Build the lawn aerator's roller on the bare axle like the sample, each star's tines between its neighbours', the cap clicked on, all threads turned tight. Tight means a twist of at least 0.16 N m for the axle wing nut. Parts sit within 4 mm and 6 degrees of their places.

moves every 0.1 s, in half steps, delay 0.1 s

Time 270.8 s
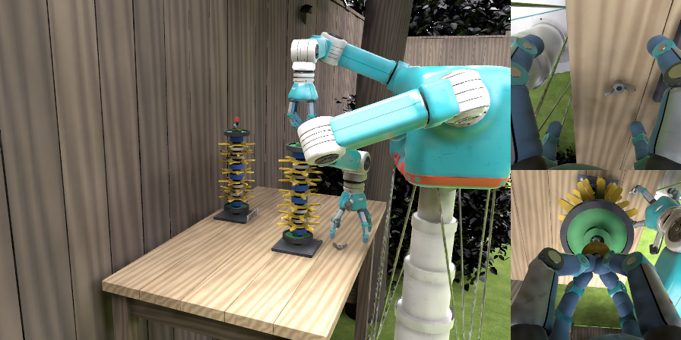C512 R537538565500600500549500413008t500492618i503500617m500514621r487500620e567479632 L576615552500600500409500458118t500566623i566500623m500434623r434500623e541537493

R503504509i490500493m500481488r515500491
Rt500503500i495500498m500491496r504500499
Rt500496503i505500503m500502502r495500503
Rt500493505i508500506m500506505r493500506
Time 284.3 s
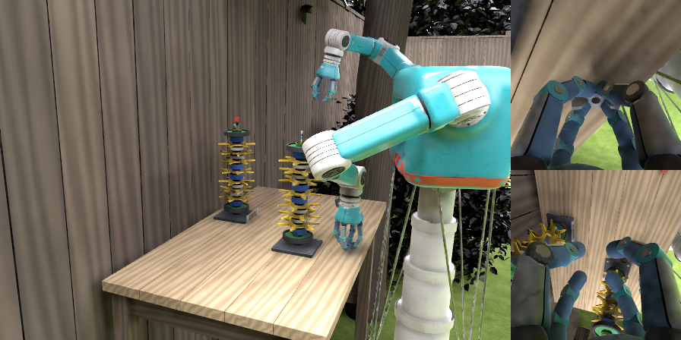C512 R564524653478597506546516413031t500478623i521500623m500523623r478500623e631479694 L574624555500600500556500583011t500509623i510500621m500485624r485500623e545546495

R514568565499470494500t500507497i490500496m500490496r510500496 L499392502500490500500i481499487m498529482r528499482
R512566564499472494500t500497502i505500503m500504503r495500503 L498396499500488500500i481499487m498529481r528499482e478436500
R513566562499472494500m500504502 L498396499500486500500i481499487m498529481r528499482e483438503
R516570562501472496500i507500503 L499394502498484499500i481499487m498529481r528499482
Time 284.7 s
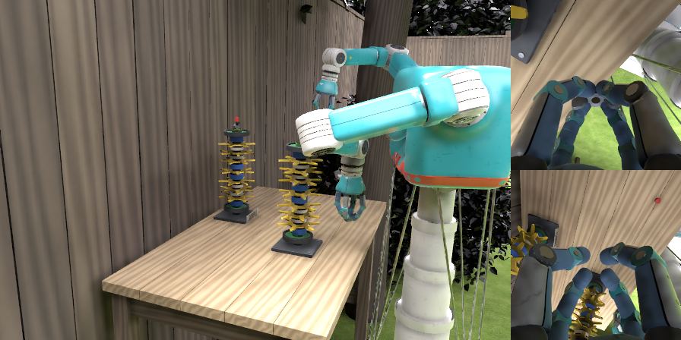C512 R567540668482598501564513424021t500482622i516500621m500517621r484500621e642484696 L574601555500600501550499587011t500510623i510500621m500485624r485500623e540533494

R518572556501470496500 L499394502498484499500i481499487m498529481r528499482
R521576543499468494500 L497394501499484502500t499483489i481498487m498529481r528499482
R525580534502468494500r499500500 L497394501500484500500t499483490i481498488m497529482r528498482
R531582521502468494500 L498396499500484500500t499483490i481498488m497529481r528498482
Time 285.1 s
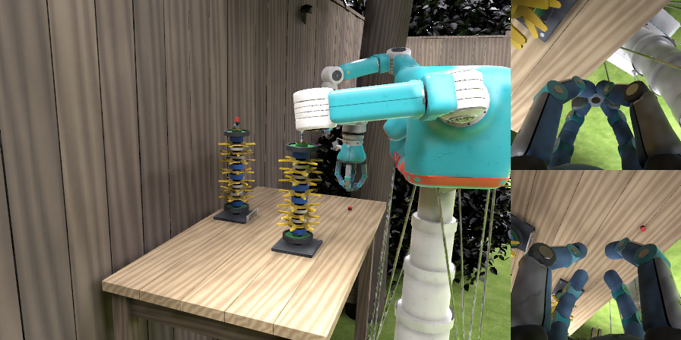C512 R571557679486599497580509441028t500479623i521500623m500521623r479500623e647487696 L574578556500600500539500592011t500510623i510500621m500485624r485500623e537519494

R536584508502468494500 L498394499500484500500t499483490i481498488m497529481r528498482
R539584493502470494500 L496394502498484499500t499483490i481498488m497529481r528498482
R541580482502472497500 L491396503498482499500t499483490i481498488m497529481r528498482
R544578472502474497500 L478398507500480500500t499483490i481498488m497529481r528498482
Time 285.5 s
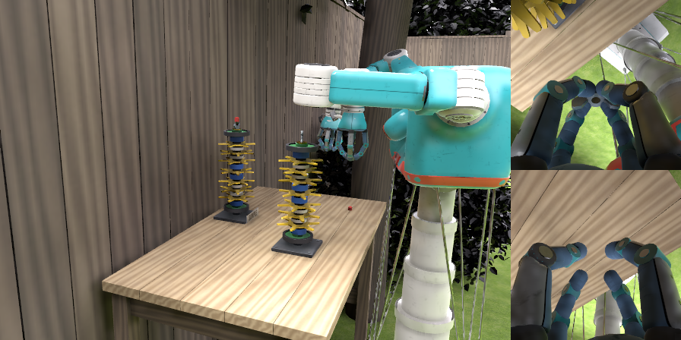C512 R579576680492600496592506462029t500479623i521500623m500521623r479500623e646489697 L573555556500600500527500596011t500510623i510500622m500485624r485500623e536506493

R544576464503476495500 L466404508500476500500t499483490i481498488m497529481r528498482
R543574462503476495500 L448416513500474500500t499483490i481498488m496529481r528498482
R544572460502476497500e465522505 L430428520500472500500t499483490i481498488m496529481r528498481
R544572460502474497500 L418446524500470500500t499484489i482497488m496529480r528498481
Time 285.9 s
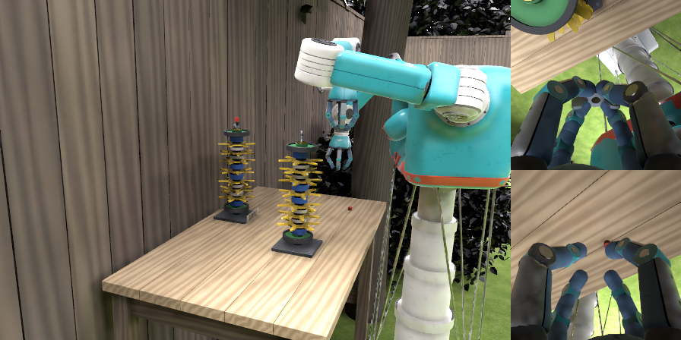C512 R589594672496600497598503481029t500479623i521500623m500521623r479500623e642494698 L563535558500600500508500600011t500510623i510500622m500485624r485500623e538493491

R541572460504474498500 L408466525499470502500t499484489i482497488m496529480r528498481
R544574460503476495500 L403484526499472502500t499484490i482497489m496529481r528498482
R541568465502478497500 L407496526499474502500t499484490i482497489m496529481r528497481
R525540478503486499500 L444500515500484500500t499484491i482497489m496529481r528497481
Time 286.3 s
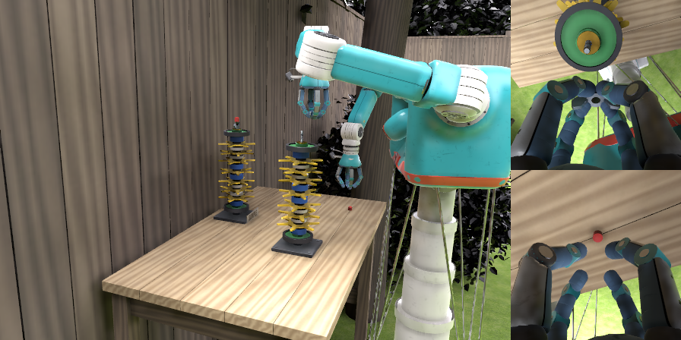C512 R598611663500600499600500500029t500479623i521500623m500521623r479500623e633502699 L543529564500600500486500599011t500510623i510500622m500485624r485500623e539489493

L482498505t499484491i482497489m496529481r528497481
Lt499484491i482497489m496529481r528497481
Lt499484490i482497489m496529480r528497481
R500498500 Lt499484490i482497489m496529480r528497481
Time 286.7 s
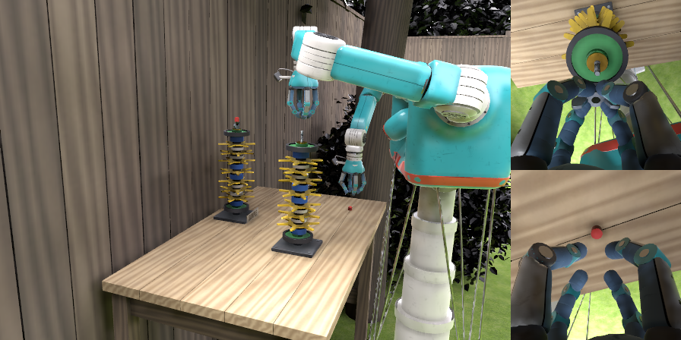C512 R600614661500600500600500504029t500479623i521500623m500521623r479500623e630506700 L538529566501600500481500598011t500510623i510500622m500485624r485500623e539490495

Lt499484490i483497489m496529480r528497481
L502508501t499484490i483497489m496529480r528497481
L499526504t499484491i483497490m495529481r528497481
L499534504t498484491i483497490m495529481r528497481
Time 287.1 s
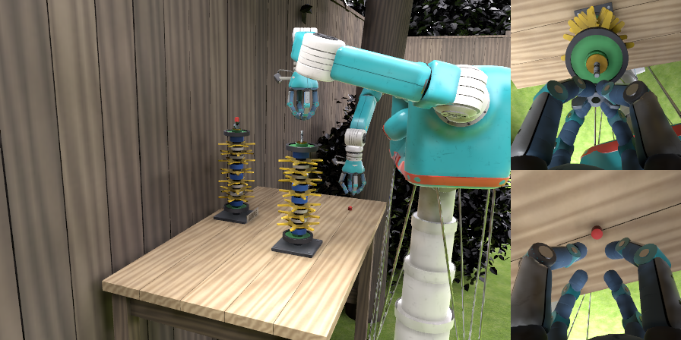C512 R600614661500600500600500504029t500479623i521500623m500521623r479500623e630506700 L538531566500600500481500598011t500510623i510500622m500485624r485500623e539490495

L499530502t498484491i483497490m495529481r528497481
L500520500t498484490i483497489m495529480r528497480
L503512499t498484490i483497489m495529480r528497480
L503510499t498484490i483497490m495529480r528497481
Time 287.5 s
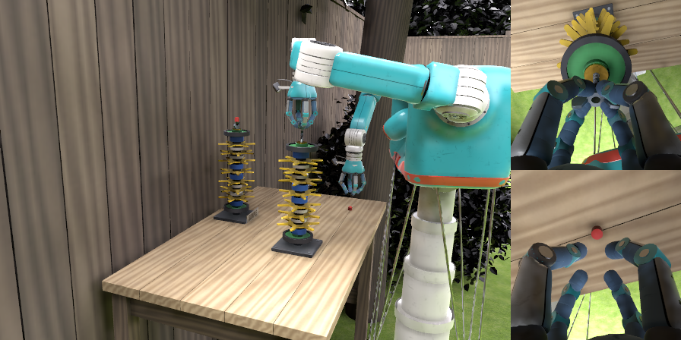C512 R600614661500600500600500504029t500479623i521500623m500521623r479500623e630506700 L537537567501600500481500598011t500510623i510500622m500485624r485500623e538494495

L503512499t498484490i483496490m495529480r528497481
L503510499t498484491i483496490m495529480r528497481
L500504500t498485491i483496490m495529480r528497481
L500498500t498485491i484496490m495529480r528497481
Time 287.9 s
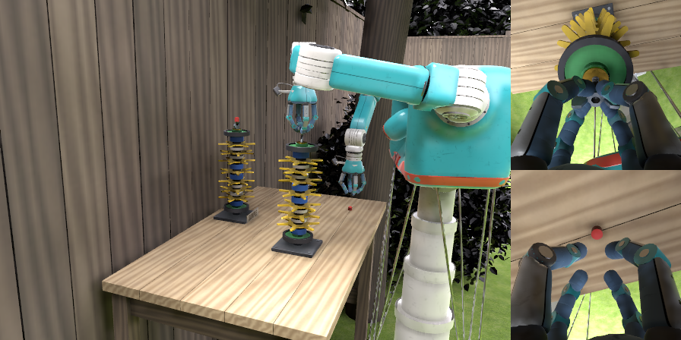C512 R600614661500600500600500504029t500479623i521500623m500521623r479500623e630506700 L537540566500600500481500598011t500510623i510500622m500485624r485500623e538496495

Lt498485491i484496490m495529480r528497481
Lt498485491i484496490m495529480r528497481
L503502499t498485491i484496490m495529480r528497481
L503512499t498485491i484496490m495530480r528497481
L500520500t498485491i484496490m495530480r528496481
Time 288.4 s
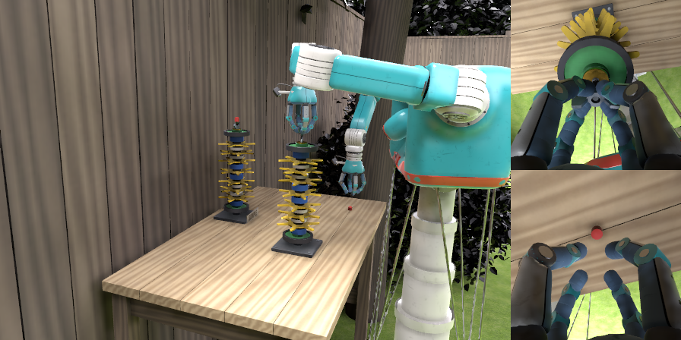C512 R600614661500600500600500504029t500479623i521500623m500521623r479500623e630506700 L537540567500600500481500598011t500510623i510500622m500485624r485500623e537496495

L500520500t498485491i484496491m495530480r528496481
L503516499t498485491i484496491m495530480r528496481
L503510499t498485491i484496491m494530480r528496481
L502504501499526502500t498485491i484496491m494530480r528496481
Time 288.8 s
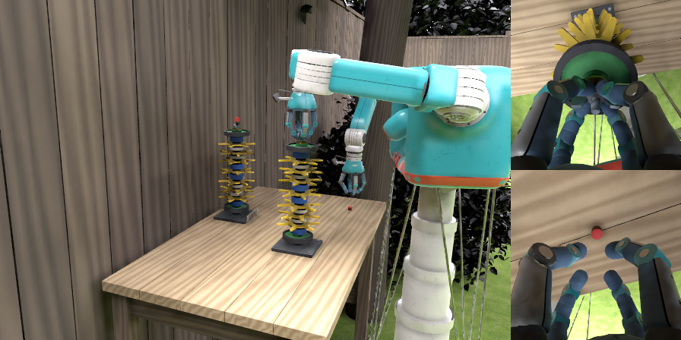C512 R600614661500600500600500504029t500479623i521500623m500521623r479500623e630506700 L537545567500600500481500598011t500510623i511500622m500485624r485500623e537498494

L503502502500570500500t498485491i484496490m494530480r528496481
L503502502500600500500t498485491i484496491m494530480r528496481
L504502501500610500500t498485491i484496491m494530480r528496481
L504502501500610500500t498485491i485496491m494530480r528496481
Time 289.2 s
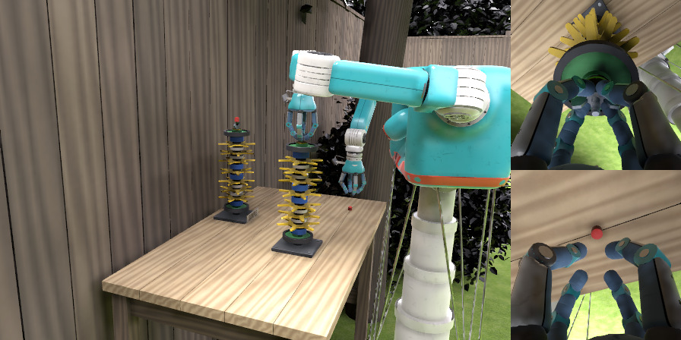C512 R600614661500600500600500504029t500479623i521500623m500521623r479500623e630506700 L538545567500600500535500594011t500510623i510500622m500485624r485500623e537499495

L504502501500612500500t498485491i485495491m494530480r528496481
L503502499501612498500t498485491i485495491m494530480r528496481
L504502498501612498500t498485491i485495491m494530480r528496481
L504502498500612500500t498485491i485495491m494530480r528496481
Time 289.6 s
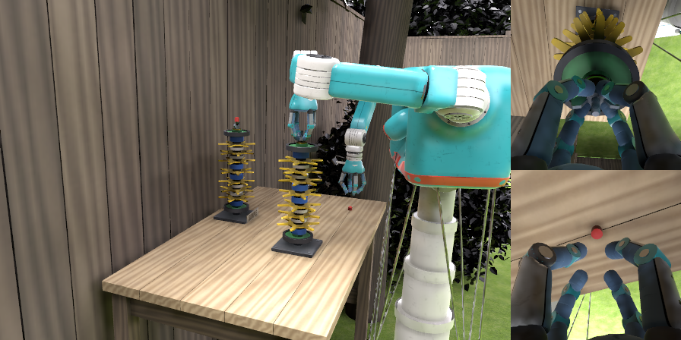C512 R600614661500600500600500504029t500479623i521500623m500521623r479500623e630506700 L538545567500600500593500536011t500510623i510500622m500485624r485500623e537501495

L504502498500612500500t498485491i485495491m494530479r528496481
L502502497500612500500t498485491i485495491m494530479r528496481
L502502497500612500500t498486491i485495491m494530479r528496481
L501502498498612499500t498485492i485495492m494530480r528496481
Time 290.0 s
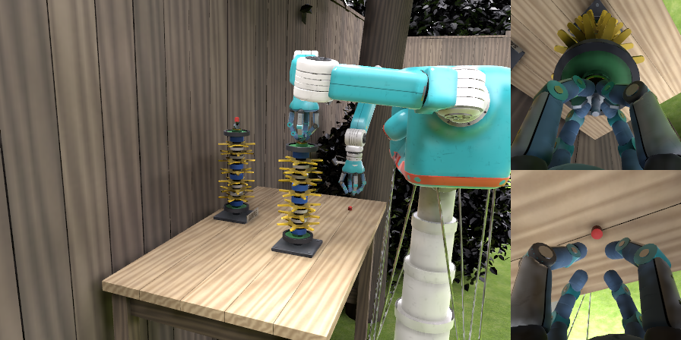C512 R600614661500600500600500504029t500479623i521500623m500521623r479500623e630506700 L539545566500600501590500456011t500510623i510500622m500485624r485500623e537502494

L499502497498612499500t498485492i485495492m494530480r528496481
L499500497500586500500t498485492i485495492m494530480r528496481
L501502498500544500500t498485491i485495491m494530480r528496481
Lt498485491i485495491m494530480r528496481
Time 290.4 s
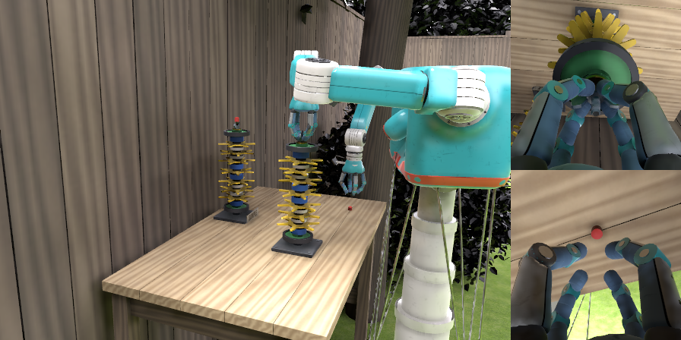C512 R600614661500600500600500504029t500479623i521500623m500521623r479500623e630506700 L539545566500600500541500409012t500510624i511500622m500485624r485500623e537503494

Lt498485491i485495491m494530480r528496481
Lt498486492i485495492m494530480r528496481
Lt500506499i504500500m500496500r496500500
Lt500507500m500492502r493500502
Lt500507499i505500500m500492502r493500501
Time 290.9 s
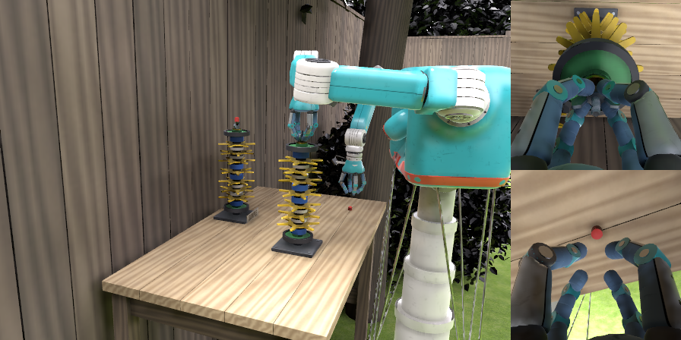C512 R600614661500600500600500504029t500479623i521500623m500521623r479500623e630506700 L539545566500600500539500408015t500512623i512500622m500484624r484500623e537503494

Lt500510501i505500500m500490503r492500502
L502496501t500512502i505500500m500492501r493500501
Lt500514502i507500501m500494500r492500501
Lt500514502i509500503m500495500r493500501
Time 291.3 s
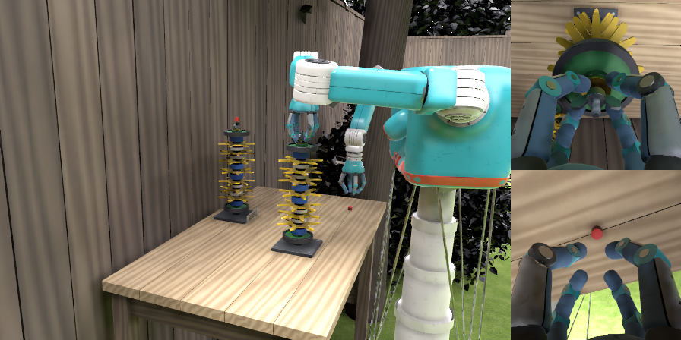C512 R600614661500600500600500504029t500479623i521500623m500521623r479500623e630506700 L539546566500600500539500408037t500524624i517500622m500474626r476500625e537504494

Lt500514501i510500503m500494500r493500501
Lt500513500i509500502m500494500r493500500
Lt500512499i508500501m500494500r493500500
Lt500512499i508500501m500494500r493500500
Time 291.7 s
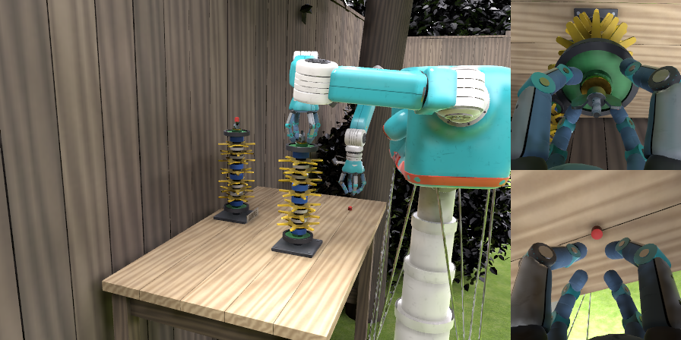C512 R600614661500600500600500504029t500479623i521500623m500521623r479500623e630506700 L539546566500600500539500408059t500541625i527500625m500468626r468500626e537504494

Lt500512498i508500500m500493499r492500500
Li507500500m500493499r492500499
Li507500500m500493500r493500500
Li508500499m500492499r493500499
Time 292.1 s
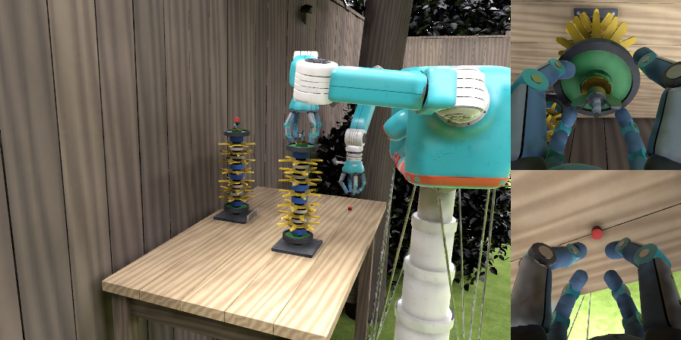C512 R600614661500600500600500504029t500479623i521500623m500521623r479500623e630506700 L539546566500600500539500408079t500554623i536500625m500461625r459500625e537503494

Li508500499m500492499r492500499
Li508500499m500493499r493500499
Li508500499m500492499r492500499
Li508500499m500492499r493500499
